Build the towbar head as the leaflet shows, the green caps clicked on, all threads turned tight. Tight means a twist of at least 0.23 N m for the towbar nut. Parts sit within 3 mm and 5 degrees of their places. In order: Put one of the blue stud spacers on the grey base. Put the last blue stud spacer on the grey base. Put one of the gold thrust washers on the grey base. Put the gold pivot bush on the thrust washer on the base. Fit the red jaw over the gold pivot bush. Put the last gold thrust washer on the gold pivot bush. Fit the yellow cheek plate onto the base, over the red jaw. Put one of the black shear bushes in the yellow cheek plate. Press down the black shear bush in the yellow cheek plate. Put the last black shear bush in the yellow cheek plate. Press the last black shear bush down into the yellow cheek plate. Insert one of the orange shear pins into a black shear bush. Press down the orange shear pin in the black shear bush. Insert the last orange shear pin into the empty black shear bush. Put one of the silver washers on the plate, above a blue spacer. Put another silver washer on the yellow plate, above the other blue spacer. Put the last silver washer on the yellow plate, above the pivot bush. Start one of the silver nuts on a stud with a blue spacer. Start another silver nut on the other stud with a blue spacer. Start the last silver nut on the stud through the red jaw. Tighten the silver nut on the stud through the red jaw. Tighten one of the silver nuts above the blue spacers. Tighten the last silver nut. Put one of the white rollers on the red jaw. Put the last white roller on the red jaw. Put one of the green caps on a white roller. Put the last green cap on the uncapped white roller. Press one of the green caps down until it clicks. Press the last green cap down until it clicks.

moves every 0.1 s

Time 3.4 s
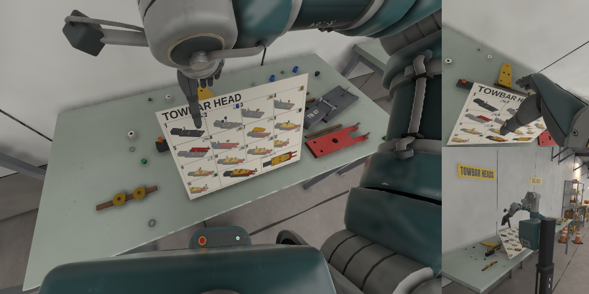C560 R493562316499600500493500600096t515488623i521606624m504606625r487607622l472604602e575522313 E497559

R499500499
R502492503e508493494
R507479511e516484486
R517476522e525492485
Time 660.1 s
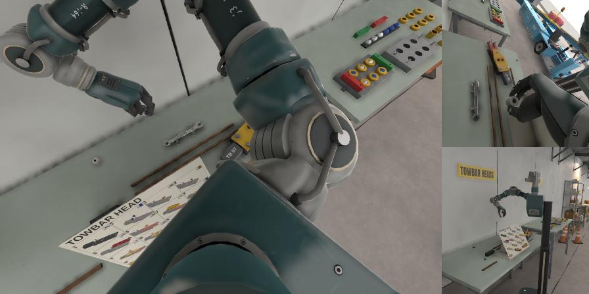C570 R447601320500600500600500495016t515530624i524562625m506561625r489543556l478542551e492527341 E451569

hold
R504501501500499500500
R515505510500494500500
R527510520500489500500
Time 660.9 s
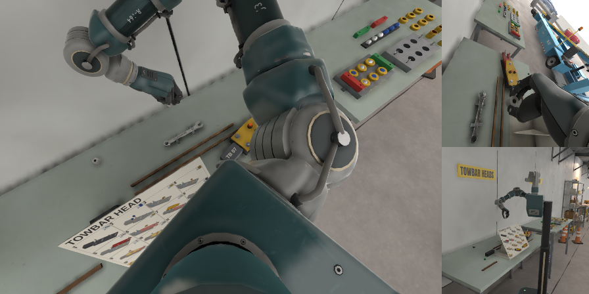C570 R465609335500600499598500521016t515530624i524561625m505561625r489543556l478542551e510530349 E451569

R541516531501483500500e544504509
R542516531501483500500e546506507
R543517530500483500500
R544517529500483500500
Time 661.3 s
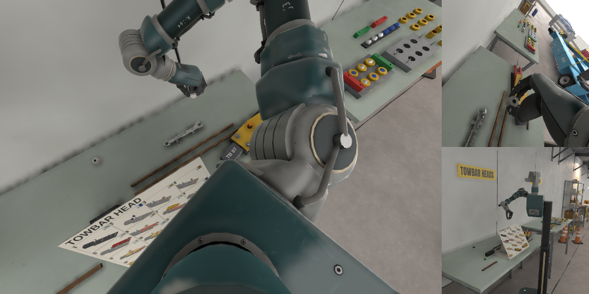C570 R482616349500600499589501545016t515530624i524561625m505561625r489543556l478542551e530532352 E451569

R545517527500483500500e560525499
R546517525501483500500e568535494
R548517523501483500500e572538486
R549517521501483500500e570535478
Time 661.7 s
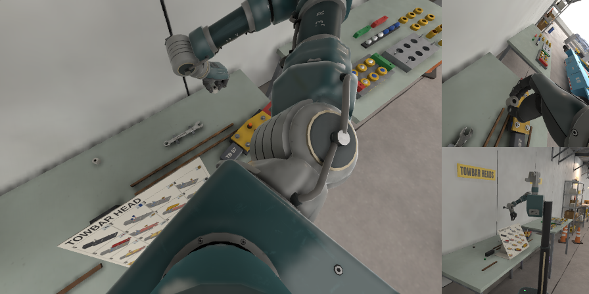C570 R501624361499600499575501566016t515530624i524561625m505561625r489543556l478542551e558544349 E451569

R550516520501483499500e568528471
R550516518501483500500e564521463
R550517516501483500500e560515459
R552517514501483500500e554509455
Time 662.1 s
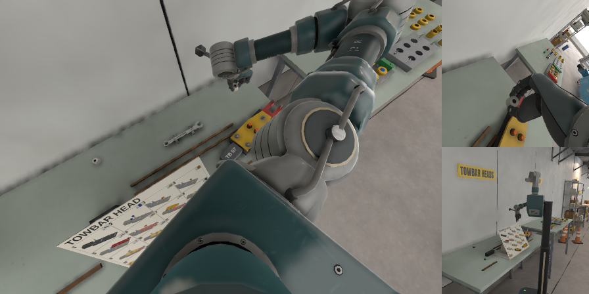C570 R522632369500600499557501583016t515530624i524561625m505561625r489543556l478542551e584553335 E451569

R553516513500483500500
R553516511500483500500
R552516510501483500500
R553518509501483500500t501521493i497487496m501490495e527496457
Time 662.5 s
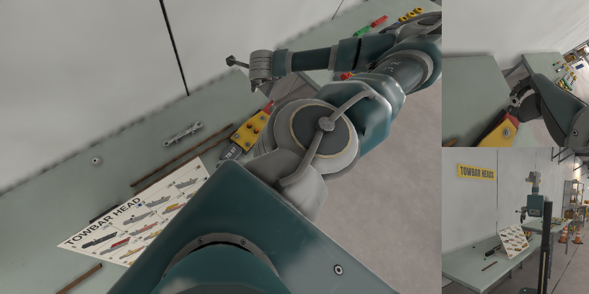C570 R543639375500600500534500594016t515530624i524561625m505561625r489543556l478542551e601553316 E451569

R552520510500483500500e521494464
R549524509500483501500e513493476
R544530508500483500500
R536533507500484500500
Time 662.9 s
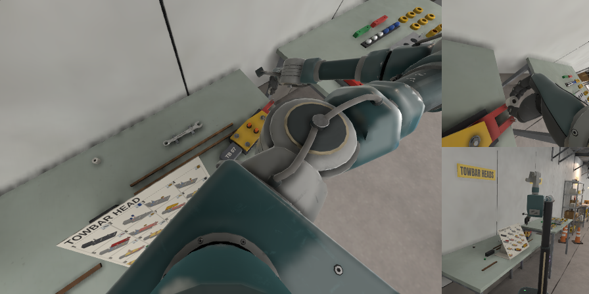C570 R564649379500600500510500600016t515530624i523562625m507561625r489543556l478542551e607550305 E451569

R522532505500488500500
R509527502500492501500e498518502
R501515500e500516499
R499504499501499500500
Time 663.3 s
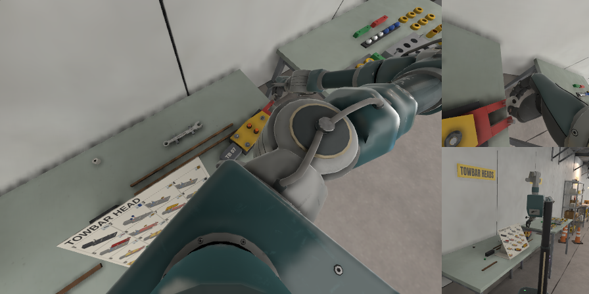C570 R571661381500600500497500600016t515530624i523562625m507561625r489543556l478542551e606555305 E451569

hold
hold
hold
hold
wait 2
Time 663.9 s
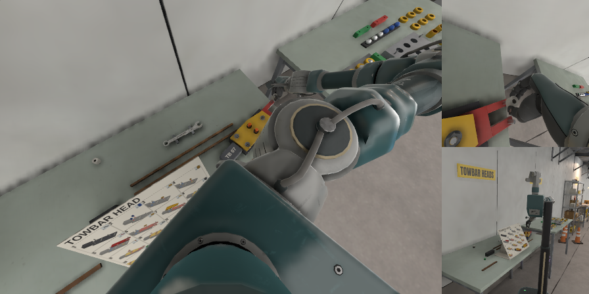C570 R571660381500600500497500600016t515530624i523562625m507561625r489543556l478542551e607555305 E451569

R498499500
hold
hold
hold
hold
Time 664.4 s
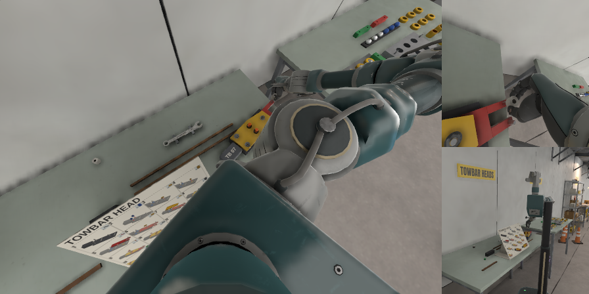C570 R570660381500600500497500600016t515530624i523562625m507561625r489543556l478542551e606555306 E451569

Re501507497
Re504516488
Re504519486
R499500498e503519486
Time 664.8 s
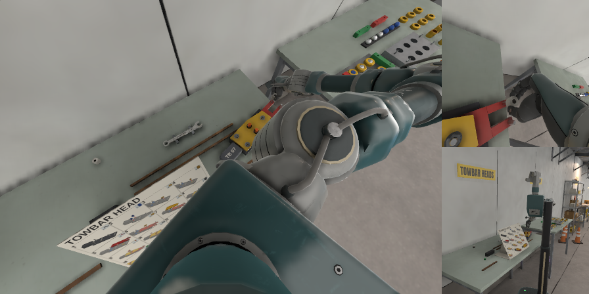C570 R570660381500600500497500600016t515530624i523562625m507561625r489543556l478542551e608561301 E451569

Re502521486
R499502500500500501500e501521487
R499505502502500503500
R499507503503500503500t503521493
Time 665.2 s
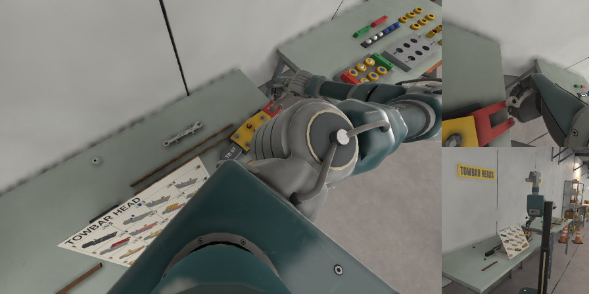C570 R570662382497600502497498600016t515530624i523562625m507561625r489543556l478542551e609569295 E451569

R499505501502500502500
R499503500
R499502499
R499502499
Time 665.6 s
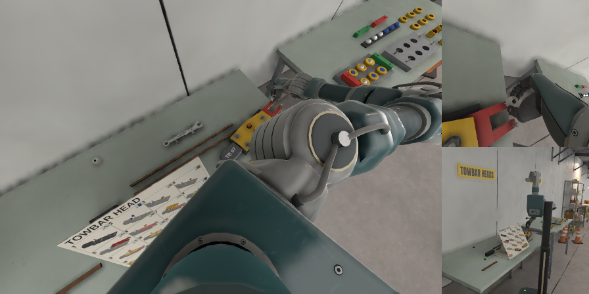C570 R570663382496600503497497600016t516530624i523562625m507561625r489543556l478542551e608571295 E451569

R499502499
R499505499
R499510499e497511500
R500512500501500499500e495526490
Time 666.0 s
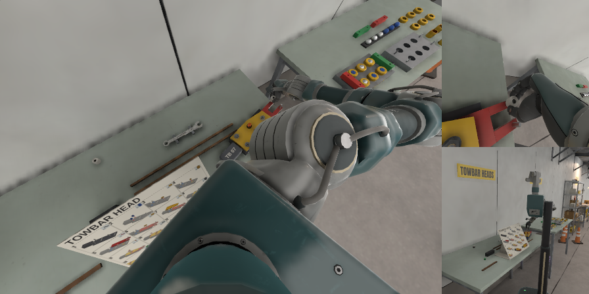C570 R570667382497600503497497600016t516530624i523562625m507561625r489543556l478542551e608573294 E451569

R501513499e491544477
R498512498500500500500e488544477
R497510498e491526489
R498506498e496508499
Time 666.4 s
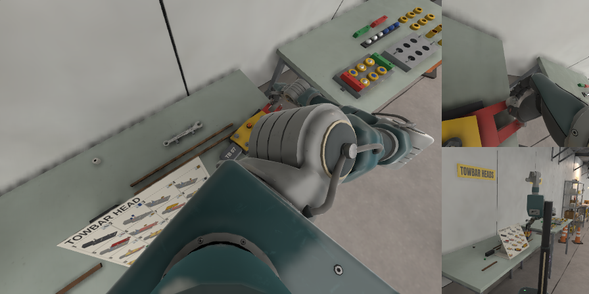C570 R570671383497600504497496600016t515530624i523562625m507561625r489543556l478542551e604588287 E451569

Re499501502
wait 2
Rt501511497i499493498m500495498
Rt500499500i500499500m500499500
Ri500501500m500501500
Rt500498500i499502500m500501500
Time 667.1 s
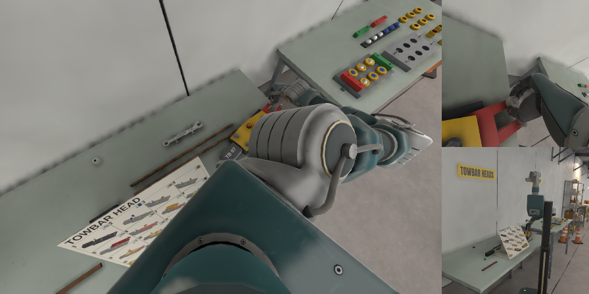C570 R570671383497600504497496600019t515528624i524563626m507562625r489543556l478542551e604589286 E451569

Rt500498500i499502500m500502500
Rt500497500i500502500m500502500
R499500499t500494500i500509500m500508500r500499504l500499503
Ri500508499m500509499r500499503
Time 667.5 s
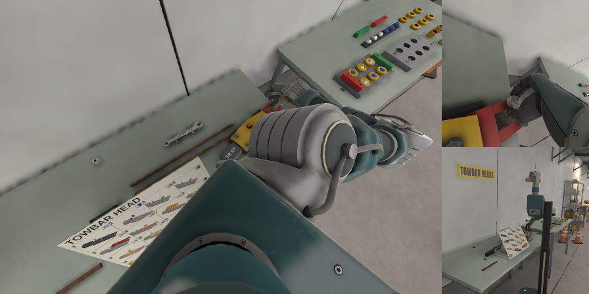C570 R570671382497600504497496600027t515525624i523567626m507567625r490543556l478541551e604589286 E451569

Ri500505500m500507500r500498507l501498506
Rt500499500m500502500r500499504l501499503
R499493500
R499482500m500499500r500500502l500500502
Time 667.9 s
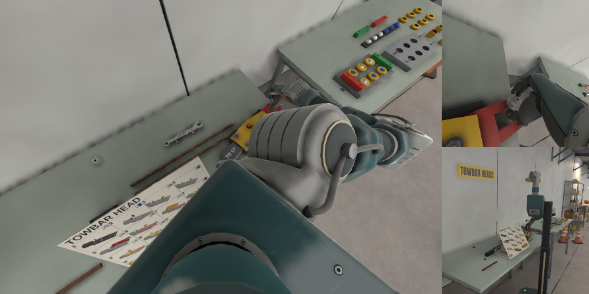C570 R571671382497600504497496600036t515522624i523572626m507573625r490541562l478540556e604588286 E451569

R498470500e508483500
R499462499r500500502e510478499
R499458499r500500502l500500502e510476499
R498459500e509477499
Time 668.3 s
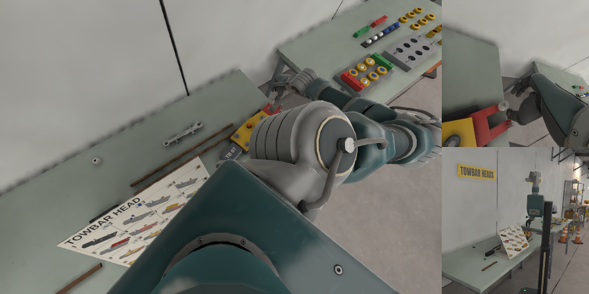C570 R571656382497600504497496600035t515522624i523572626m507572625r490541564l478540558e608580285 E451569

R498464500l501500501e506482500
R499471500r500499501e505485499
R499481500e503490501
Re501496502
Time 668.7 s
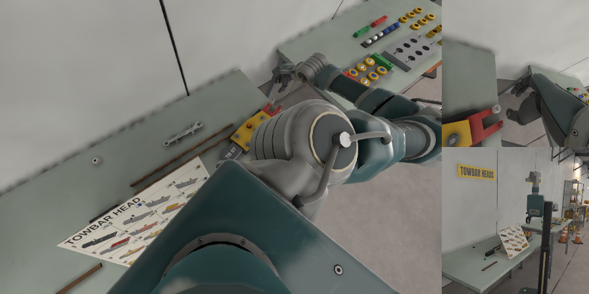C570 R570643382497600504497496600035t515522624i523572626m507572625r490540566l479540559e610574284 E451569

R499498499
hold
hold
R498499500
R498496503500500499500
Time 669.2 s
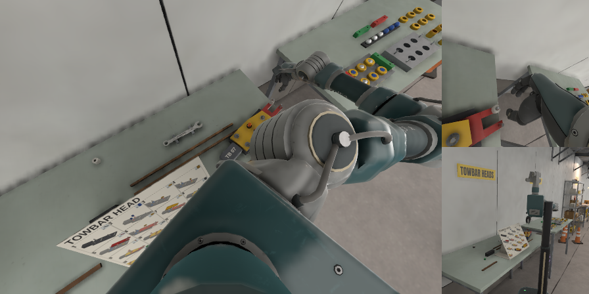C570 R570643382497600504497496600035t515522624i523572626m507572625r490540566l479540559e610574284 E451569

R497489507501499498500
R496481512501499496500e500486516
R492473516501498494500e499481523
R485466520502498492500e498476528
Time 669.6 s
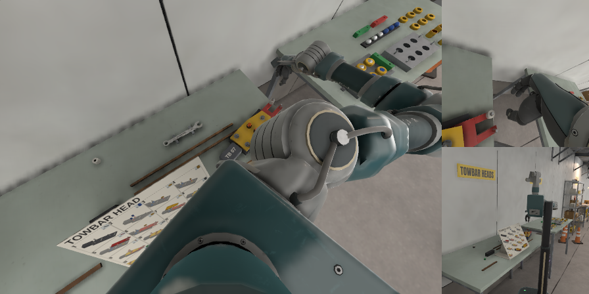C570 R569636387502600505495495600035t515522624i523572626m507572625r490540566l479540559e610569289 E451569

R478462523503497491500e495474533
R469459524504496491500e491472538
R458458523504496491500e486471543
R446460519504495492500e480474547
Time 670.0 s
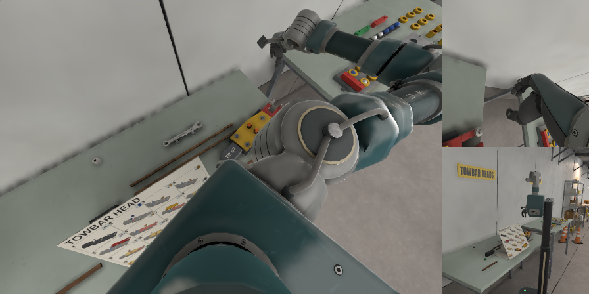C570 R558619397514598510489491599035t515522624i523572626m507572625r490540566l479540559e607557304 E451569

R436464515503494493500e475478549
R427470508503493494500
R420477499503493496500
R416484490502493498500
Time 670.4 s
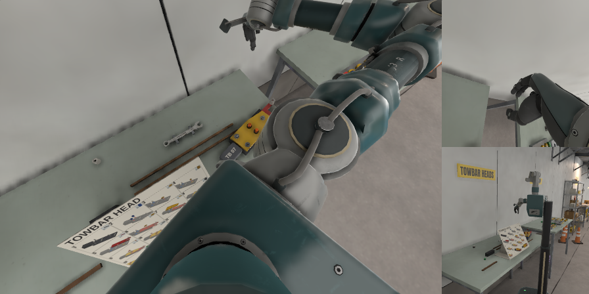C570 R529606400521596516479488597035t515522624i523572626m507572625r490540566l479540559e594551324 E451569

R416491480501493500500
R419497472500494502500e454503538
R424502465498495504500
R431504460496496506500
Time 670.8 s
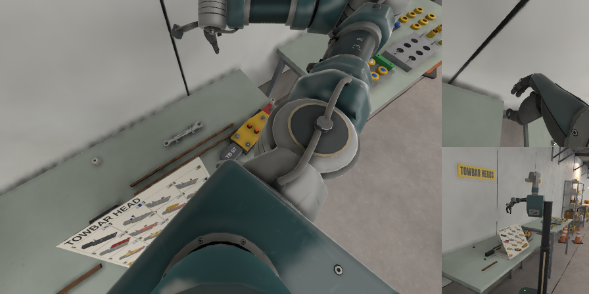C570 R495604390518597518471488595035t515522624i523572626m507572625r490540566l479540559e575552341 E451569

R440506457495497506500
R449507457494499507500
R457507459494500507500
R466506463494501506500e474565501
